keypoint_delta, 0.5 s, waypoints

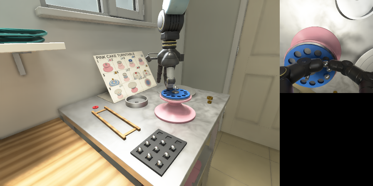R 124 197 583, 0 100 0, 2 0 100, 8, tips 0 -18 158, 30 111 167, 0 14 160, -30 111 167. Base. Camera 315, -2 35 93, 100 4 0

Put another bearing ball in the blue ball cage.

R500508500500500510500500493t500501499i500501499m500497499r500501500 B500500500
